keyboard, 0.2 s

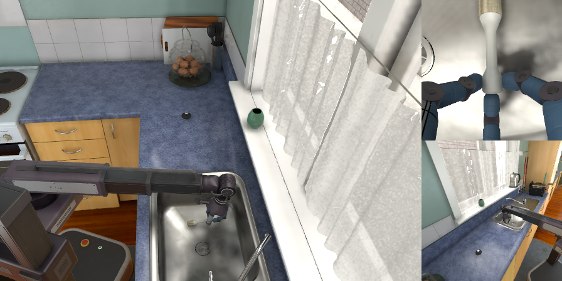R 59 1254 829, -20 98 1, 51 10 85, 16, tips 0 -18 146, 17 9 146, -9 5 142. Camera 2045, 3 68 73, 100 -4 0

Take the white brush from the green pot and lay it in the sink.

> f16 j1 x15 thumb 0 -1 1 index 0 1 1 middle -1 1 1
